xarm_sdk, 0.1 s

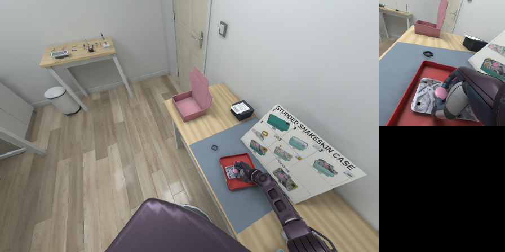R 461 -32 10, -23 36 -90, 87 49 -2, 12, tips 14 19 91, 15 52 92, 6 37 55, -8 35 49, -18 34 45. Base. Camera 112 39 771, 49 34 -80, 56 -83 0
arm.set_servo_cartesian([460.9, -31.9, 9.6, -178.7, -25.4, 118.7])
arm.set_gripper_position(132)
arm.move_thumb(14.2, 19.2, 90.8)
arm.move_index(14.9, 51.8, 91.9)
arm.move_middle(5.6, 36.9, 55.5)
arm.move_ring(-8.0, 34.8, 49.5)
arm.move_little(-17.7, 33.7, 44.8)
base.move(0.0, 0.0, 0.0)

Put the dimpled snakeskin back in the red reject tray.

arm.set_servo_cartesian([460.0, -32.5, 2.9, -178.6, -25.0, 118.8])
arm.set_gripper_position(103)
arm.move_thumb(14.2, 20.9, 90.1)
arm.move_index(15.8, 48.1, 90.5)
arm.move_middle(5.7, 36.9, 55.6)
arm.move_ring(-8.1, 34.7, 49.5)
arm.move_little(-17.4, 33.7, 44.9)
base.move(-0.1, -0.1, 0.0)
